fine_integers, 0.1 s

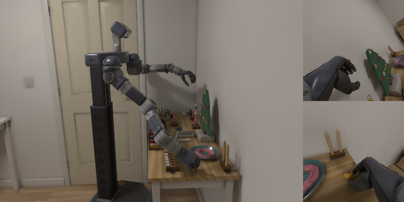R 607 -410 41, 26 51 -82, 88 -47 -1, 2, tips 15 34 124, 16 59 125, 6 43 73, -10 40 66, -21 39 59. L 520 259 367, 47 -33 -82, -68 46 -57, 31, tips 15 -23 125, 21 -70 125, 4 -69 125, -13 -70 122, -27 -73 109. Base. Camera 667 -1543 664, -24 94 -24, 97 24 -2
60740,-40998,4121,-23419,-14061,-7301,208,1493,3419,12445,1594,5912,12543,620,4342,7345,-978,4000,6562,-2094,3936,5927,51963,25867,36694,-12830,24409,-7727,3133,1512,-2336,12461,2133,-6992,12514,421,-6945,12530,-1276,-7049,12155,-2726,-7252,10899,0,0,0

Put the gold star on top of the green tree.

60746,-41006,4118,-23419,-14059,-7303,0,1615,4719,12006,1795,4673,12111,619,4332,7096,-978,4000,6297,-2094,3936,5627,51965,25841,36700,-12830,24408,-7730,3167,1517,-2345,12462,2130,-6997,12512,423,-6950,12527,-1269,-6991,12150,-2734,-7267,10900,4,-4,0
